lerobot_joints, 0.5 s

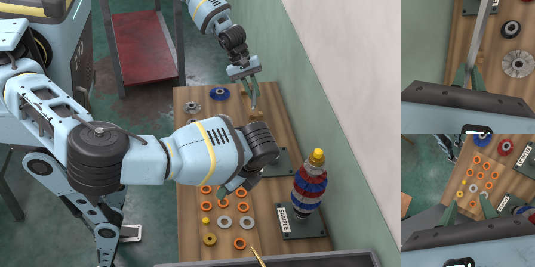R joints 102 53 -108 79 -68 81 -111, 473 -351 208, -22 22 -95, 74 68 -1, 51. L joints 87 31 -107 75 -98 33 -46, 592 141 99, 37 -37 -85, -92 0 -40, 16. Torso joints 508. Base. Camera 412 -938 971, -1 71 -70, 100 -1 -2
{"right_j1.pos": 101.7, "right_j2.pos": 52.7, "right_j3.pos": -107.7, "right_j4.pos": 79.1, "right_j5.pos": -68.4, "right_j6.pos": 80.5, "right_j7.pos": -110.5, "right_grip.pos": 46, "left_j1.pos": 86.7, "left_j2.pos": 30.9, "left_j3.pos": -107.0, "left_j4.pos": 74.8, "left_j5.pos": -97.7, "left_j6.pos": 32.5, "left_j7.pos": -46.1, "left_grip.pos": 14, "t1.pos": 507.7, "forward.pos": 0.0, "left.pos": 0.0, "turn_left.pos": 0.0}

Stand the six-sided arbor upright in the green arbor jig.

{"right_j1.pos": 93.1, "right_j2.pos": 59.4, "right_j3.pos": -104.7, "right_j4.pos": 81.8, "right_j5.pos": -58.3, "right_j6.pos": 66.6, "right_j7.pos": -91.0, "right_grip.pos": 46, "left_j1.pos": 77.8, "left_j2.pos": 27.5, "left_j3.pos": -88.2, "left_j4.pos": 61.6, "left_j5.pos": -65.0, "left_j6.pos": 43.8, "left_j7.pos": -88.1, "left_grip.pos": 0, "t1.pos": 507.9, "forward.pos": 0.0, "left.pos": 0.0, "turn_left.pos": 0.0}
